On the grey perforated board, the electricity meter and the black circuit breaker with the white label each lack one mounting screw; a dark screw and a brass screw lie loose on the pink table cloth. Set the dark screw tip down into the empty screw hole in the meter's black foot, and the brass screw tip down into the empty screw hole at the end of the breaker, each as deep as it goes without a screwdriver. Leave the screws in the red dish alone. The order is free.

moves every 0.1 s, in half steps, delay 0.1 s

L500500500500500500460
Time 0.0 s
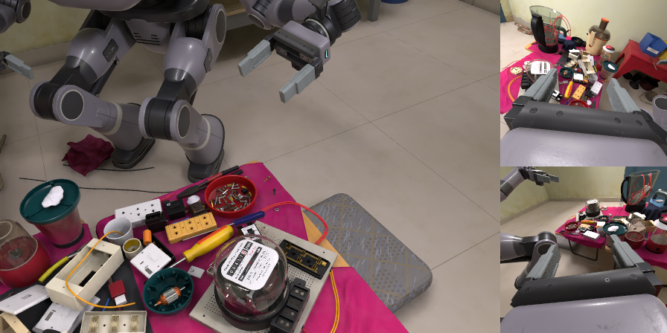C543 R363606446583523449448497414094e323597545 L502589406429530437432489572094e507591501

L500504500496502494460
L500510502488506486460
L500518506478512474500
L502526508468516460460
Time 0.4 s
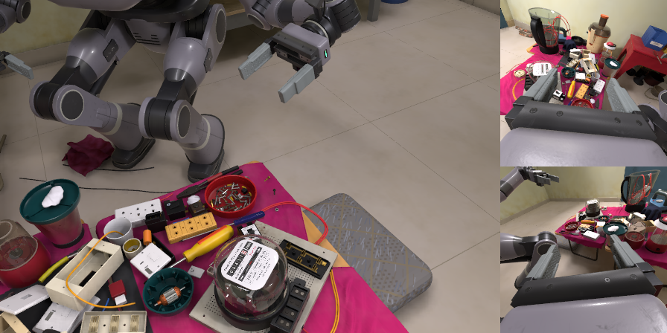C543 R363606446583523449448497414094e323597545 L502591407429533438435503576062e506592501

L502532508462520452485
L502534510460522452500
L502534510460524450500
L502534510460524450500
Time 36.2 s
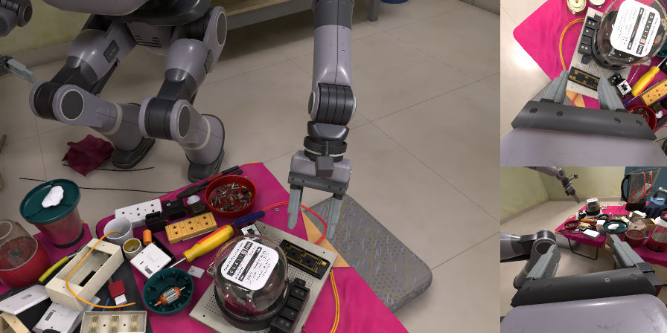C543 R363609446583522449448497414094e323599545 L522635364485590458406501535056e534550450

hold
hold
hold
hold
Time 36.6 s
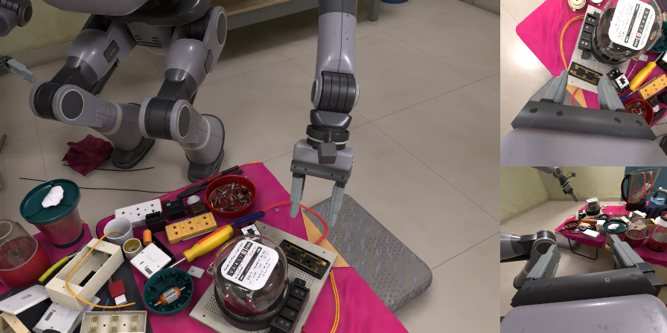C543 R363609446583522449448497414094e323599545 L523634365485590459406501535056e534549451

L500500500
L500500500502500500500
hold
hold
hold
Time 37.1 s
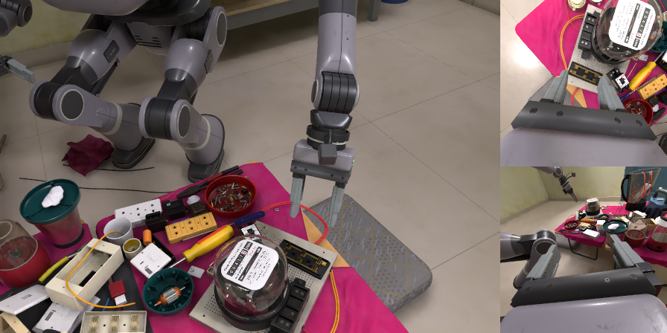C543 R363609446583522449448497414094e323599545 L523634365485590459406500535056e534549450

hold
hold
hold
hold
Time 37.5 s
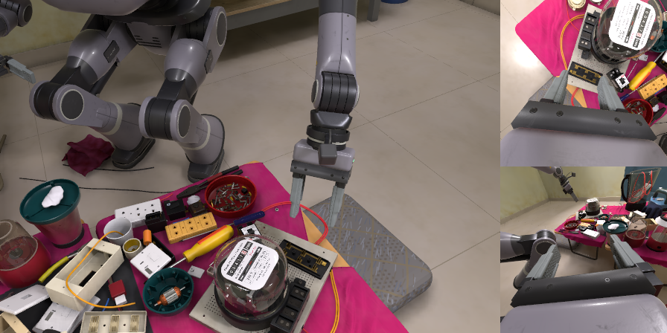C543 R363609446583522449448497414094e323599545 L523634365485590459406500535056e534549450

hold
hold
hold
hold
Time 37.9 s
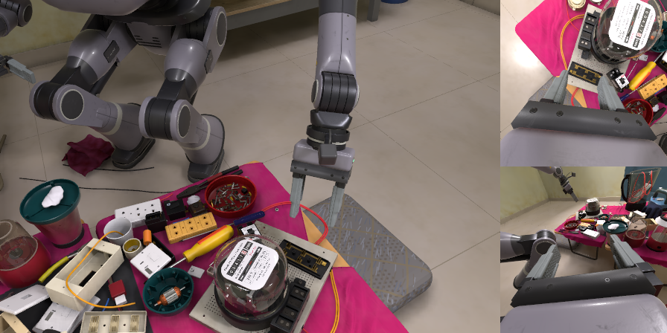C543 R363609446583522449448497414094e323599545 L523634365485590459406500535056e534549450

done
